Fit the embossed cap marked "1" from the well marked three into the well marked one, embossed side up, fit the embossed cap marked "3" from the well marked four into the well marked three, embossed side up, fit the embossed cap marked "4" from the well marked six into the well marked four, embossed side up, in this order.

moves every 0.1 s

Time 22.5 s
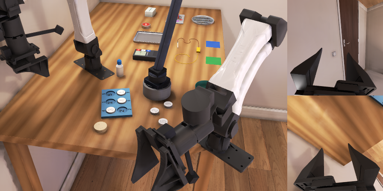C537 R415625447502600501570500429075 L498625339420522444547466419075

hold
R507501501502502498500
R517502503504504495494
R527501504506507492500
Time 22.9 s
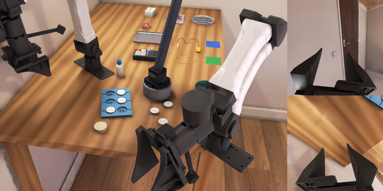C537 R419625447505600503568499427069 L498625339420522444547466419075

R535500504506510490494
R542499505507514489500
R548500506507517488493
R553500506506520488500
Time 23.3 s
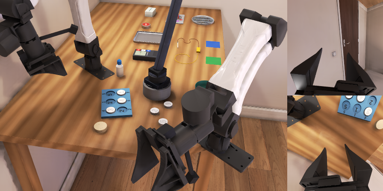C537 R435625448521597510552497415056 L498625339420522444547466419075

R556501506505522488493
R557502506504523489500
R556504507504524489495
R553506507503523491500
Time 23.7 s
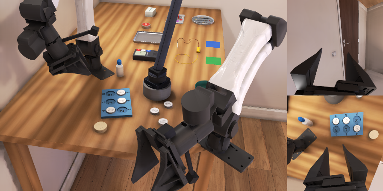C537 R457626451538592506522497402044 L498625339420522444547466419075

R551510507502523492500
R547513506502521494500
R543516506502520495500
R536519505501516497500
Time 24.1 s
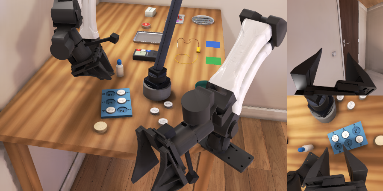C537 R473630452545590497496499400044 L498625339420522444547466419075

R528522506501513499497
R518522505501508500500
R508521504502504500500
R502515503
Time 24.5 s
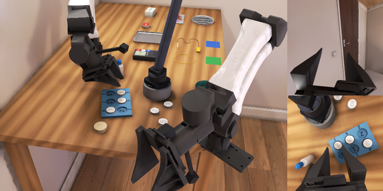C537 R481639453545589493483501401041 L498625339420522444547466419075

hold
R499504501
hold
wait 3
R503505499497499499500
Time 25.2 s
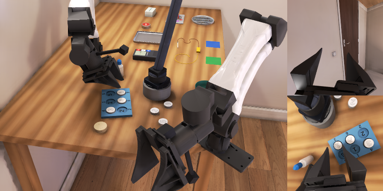C537 R481640454545589493483501401041 L498625339420522444547466419075

R505508498493497498500
R505512498495498498500
R504513498499499499500
R502512499
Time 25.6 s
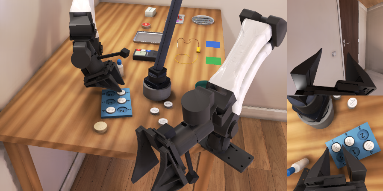C537 R482644452546588489485495401041 L498625339420522444547466419075

R501511500
R501510502
R501508502
R501505502
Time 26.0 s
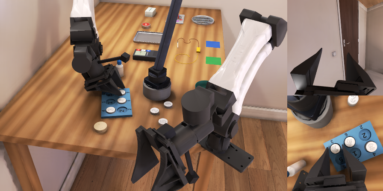C537 R482647452546588489485496401041 L498625339420522444547466419075

hold
hold
R501502502501500500485
hold
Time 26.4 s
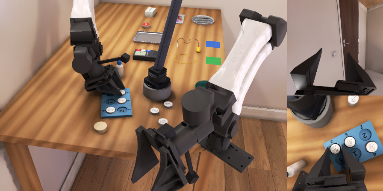C537 R482647452546588489485496401029 L498625339420522444547466419075

hold
hold
R500502501500500500496
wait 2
R500492500499500499500
R499484497498500499500
R497481492
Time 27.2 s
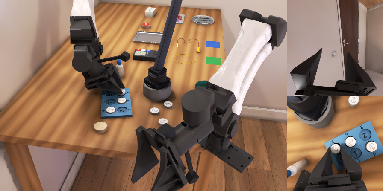C537 R482645452546588489485496401029 L498625339420522444547466419075

R493483485499500499500
R488489479500500499500
R485495474
R485500474500500500500
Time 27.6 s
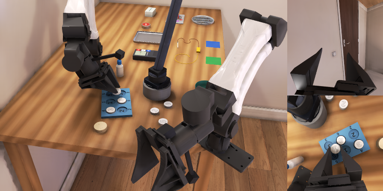C537 R478642445546588489485495401029 L498625339420522444547466419075

R488502478499500500500
R492506487
R495509494500500499500
R498507497
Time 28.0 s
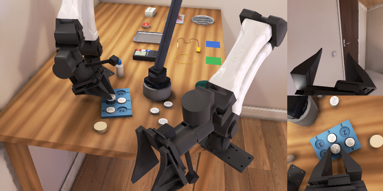C537 R474644440546588488485495401029 L498625339420522444547466419075

R499504499501500499500
R500502501
hold
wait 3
R500504502501499500500
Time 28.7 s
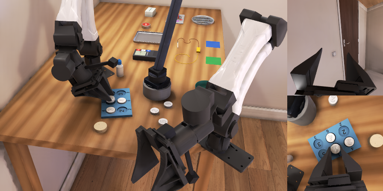C537 R473645439546588488484495401029 L498625339420522444547466419075

R500507502501499501500
R499509502
R499509502
R500508502
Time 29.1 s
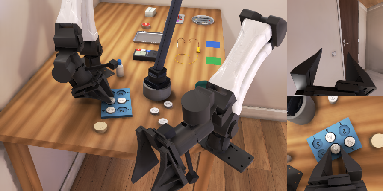C537 R474647440545588489485495401029 L498625339420522444547466419075

R499507502
hold
R500504502
hold
hold
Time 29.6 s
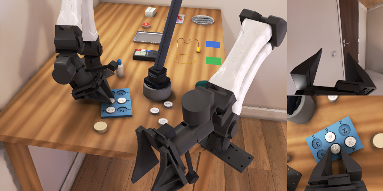C537 R474648440545588489485495401029 L498625339420522444547466419075

R499503501501500501513
hold
hold
hold
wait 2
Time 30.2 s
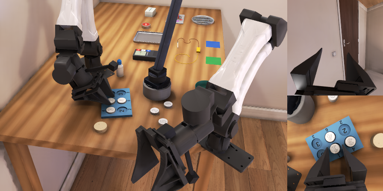C537 R474648440545589489485495401042 L498625339420522444547466419075

R499493500500500500500
R500485498499500500500
R502483493499500500500
R503487486499500499500
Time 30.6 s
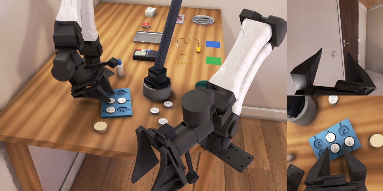C537 R474644439545589489485496401042 L498625339420522444547466419075

R504492479
R505497475499500499500
R504501476
R503503480500500498500
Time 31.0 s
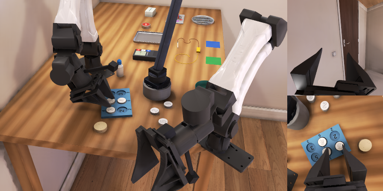C537 R475643431546588488485495401042 L498625339420522444547466419075

R502507488501500498500
R502509495501500499500
R502507498
hold
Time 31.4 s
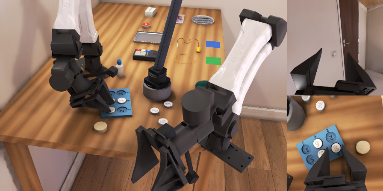C537 R475646428546588489485495401042 L498625339420522444547466419075

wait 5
R502503501
R503504500
R503506501
R502507502
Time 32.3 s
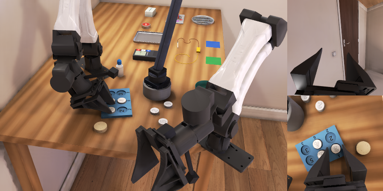C537 R475646428546588489485495401042 L498625339420522444547466419075

hold
R501504502502500500500
hold
R501503501502500500484
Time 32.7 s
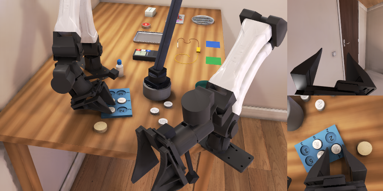C537 R476648428546588490485496401042 L498625339420522444547466419075

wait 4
R501501500500500500496
hold
hold
R501493499
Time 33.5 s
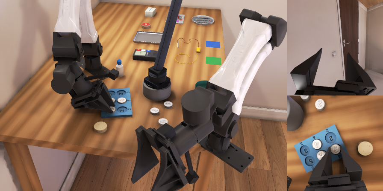C537 R476648428547588490485496401029 L498625339420522444547466419075

R501484500499501500500
R503481507
R505483516498500501500
R508491527
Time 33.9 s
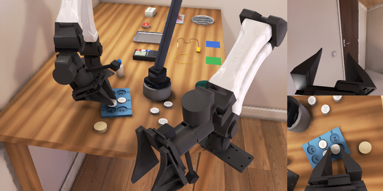C537 R477642431546588489485495401029 L498625339420522444547466419075

R510498534500500500500
R510502539501500500500
R510502538
R508503531
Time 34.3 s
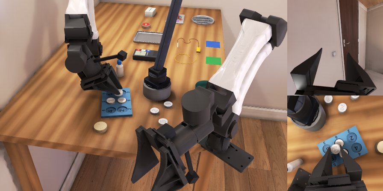C537 R481641445547588489485495401029 L498625339420522444547466419075

R506506524
R503511516
R502514511501500500500
R501511505
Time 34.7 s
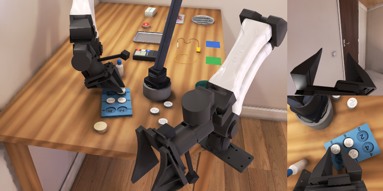C537 R483645452547588490485496401029 L498625339420522444547466419075

hold
hold
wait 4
R500501503500501500500
R500501503499501499500
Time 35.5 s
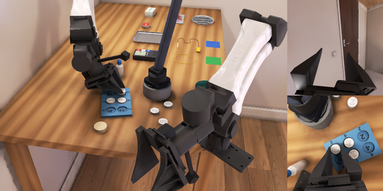C537 R483645452547588489485496401029 L498625339420522444547466419075

R500503503500501499500
R501505503501500499500
R501506502
R500506502
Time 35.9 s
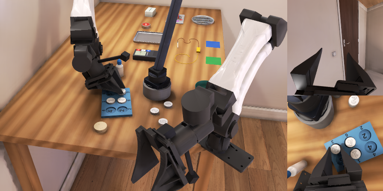C537 R483647452547587489484496401029 L498625339420522444547466419075

R501504502
hold
hold
hold
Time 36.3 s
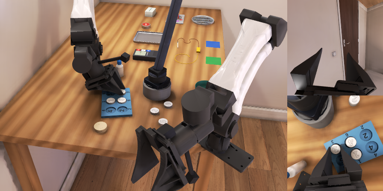C537 R483647453547587489484496401029 L498625339420522444547466419075

R501502501501500499513
hold
hold
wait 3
R500493500499500500500
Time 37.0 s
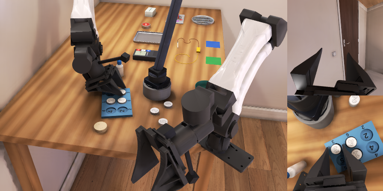C537 R483647453548587489484496401042 L498625339420522444547466419075

R501486497498499501500
R501484492498499500500
R501487485499500499500
R501493480
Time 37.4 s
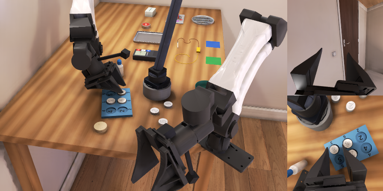C537 R483643450548587488485495401042 L498625339420522444547466419075

R502498475500500499500
R502501475499500499500
R502502480
R501505488500500499500
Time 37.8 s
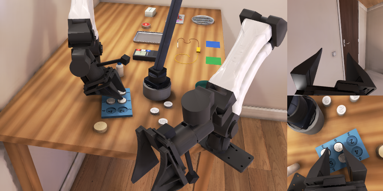C537 R483644442548587488485495401042 L498625339420522444547466419075

R501508494
R501506497
R501502499500500499500
R500502501
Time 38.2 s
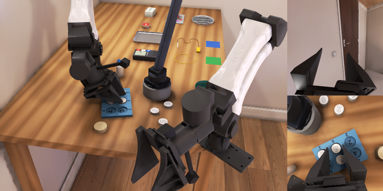C537 R484646441548587488485495401042 L498625339420522444547466419075

hold
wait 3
R502500499
R504500498500500499500
R503502499500500499500
